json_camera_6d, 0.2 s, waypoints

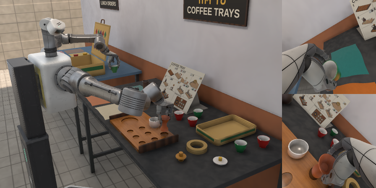R 136 142 1597, 5 93 36, 72 -28 63, 48, tips 13 16 134, 26 80 135, 7 81 135, -11 47 60. L -214 -214 2216, 5 93 36, -70 29 -65, 49, tips 13 -17 134, 25 -82 135, 7 -83 136, -11 -47 60. Base. Camera 828, -4 -93 -36
{"right": {"position": [0.136, 0.142, 1.597], "rotation": [-0.689, -0.227, 0.688, 0.723, -0.280, 0.632], "gripper": 0.048, "thumb": [0.013, 0.016, 0.134], "index": [0.026, 0.080, 0.135], "middle": [0.007, 0.081, 0.135], "ring": [-0.011, 0.047, 0.060]}, "left": {"position": [-0.214, -0.214, 2.216], "rotation": [0.711, 0.223, -0.667, -0.701, 0.286, -0.653], "gripper": 0.049, "thumb": [0.013, -0.017, 0.134], "index": [0.025, -0.082, 0.135], "middle": [0.007, -0.083, 0.136], "ring": [-0.011, -0.047, 0.060]}, "base": [0.000, 0.000, 0.000]}

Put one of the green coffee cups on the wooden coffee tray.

{"right": {"position": [0.137, 0.156, 1.602], "rotation": [-0.690, -0.228, 0.687, 0.722, -0.278, 0.634], "gripper": 0.033, "thumb": [0.013, 0.025, 0.133], "index": [0.025, 0.075, 0.135], "middle": [0.007, 0.078, 0.134], "ring": [-0.011, 0.046, 0.061]}, "left": {"position": [-0.213, -0.214, 2.216], "rotation": [0.711, 0.223, -0.667, -0.701, 0.285, -0.653], "gripper": 0.035, "thumb": [0.012, -0.026, 0.133], "index": [0.025, -0.077, 0.134], "middle": [0.007, -0.078, 0.135], "ring": [-0.011, -0.047, 0.060]}, "base": [0.000, 0.000, 0.000]}
